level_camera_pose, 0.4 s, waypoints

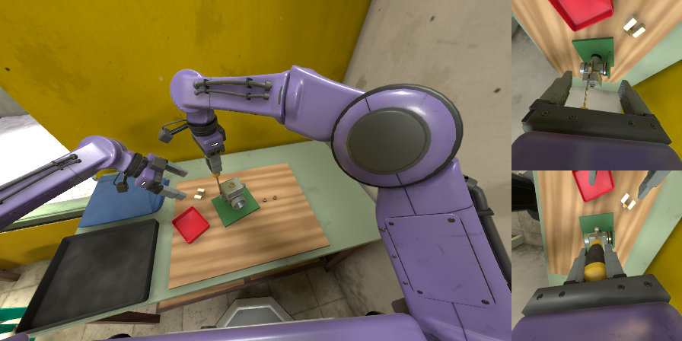R -124 362 352, 0 100 0, -59 0 81, 30. L -241 441 343, 63 76 14, -21 0 98, 85. Base. Camera 639, 0 74 67, 100 0 0
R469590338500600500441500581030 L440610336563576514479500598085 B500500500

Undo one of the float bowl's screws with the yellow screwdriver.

R469592338500600500489500599000
